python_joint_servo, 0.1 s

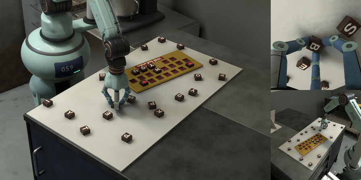R joints 1 40 90 0 47 -32, 553 -9 950, -1 1 -100, 86 51 -1, 31, tips 0 -24 146, 20 12 146, -20 11 146. Torso joints 322. Base. Camera 1744 -713 1962, -69 46 -56, 54 84 3
arm.servo_j([0.019, 0.696, 1.574, 0.009, 0.816, -0.564])
arm.gripper.move(0.031)
arm.move_thumb(0.000, -0.024, 0.146)
arm.move_index(0.020, 0.012, 0.146)
arm.move_middle(-0.020, 0.011, 0.146)
torso.move(0.322)
base.move(0.000, 0.000, 0.000)

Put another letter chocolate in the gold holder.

arm.servo_j([0.019, 0.689, 1.574, 0.009, 0.824, -0.564])
arm.gripper.move(0.016)
arm.move_thumb(0.000, -0.020, 0.145)
arm.move_index(0.015, 0.009, 0.144)
arm.move_middle(-0.015, 0.009, 0.144)
